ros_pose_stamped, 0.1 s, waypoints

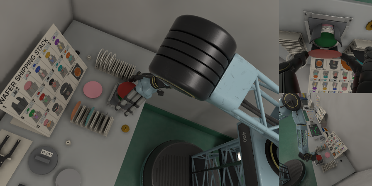R 568 -306 108, 55 -10 -83, 17 99 0, 96, tips 0 -63 176, 30 116 164, 0 57 178, -30 116 164. Camera 640 159 1008, -13 -45 -88, -98 -9 19
pose: {position: {x: 0.5676, y: -0.3062, z: 0.1084}, orientation: {x: 0.080, y: 0.953, z: -0.026, w: 0.292}}
gripper: {position: 0.0965}
thumb: {thumb_x: 0.0000, thumb_y: -0.0632, thumb_z: 0.1756}
index: {index_x: 0.0303, index_y: 0.1159, index_z: 0.1643}
middle: {middle_x: 0.0000, middle_y: 0.0566, middle_z: 0.1777}
ring: {ring_x: -0.0303, ring_y: 0.1157, ring_z: 0.1644}

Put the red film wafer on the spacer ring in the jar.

pose: {position: {x: 0.5677, y: -0.3057, z: 0.1051}, orientation: {x: 0.083, y: 0.952, z: -0.029, w: 0.292}}
gripper: {position: 0.0821}
thumb: {thumb_x: 0.0000, thumb_y: -0.0614, thumb_z: 0.1756}
index: {index_x: 0.0303, index_y: 0.1159, index_z: 0.1644}
middle: {middle_x: 0.0000, middle_y: 0.0527, middle_z: 0.1777}
ring: {ring_x: -0.0303, ring_y: 0.1162, ring_z: 0.1636}
